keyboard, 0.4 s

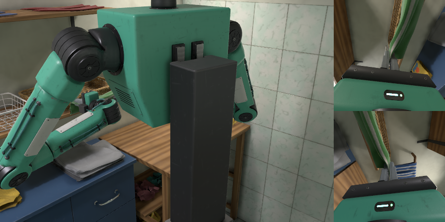R -190 453 1379, -73 7 68, -4 -100 5, 4. L -357 455 1204, -73 8 68, 6 100 -5, 4. Base. Camera 894, 0 38 92, 100 0 0

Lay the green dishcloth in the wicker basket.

R> a29 r53 w26 k4 l4 L> a28 r54 w27 k4 l4 x1
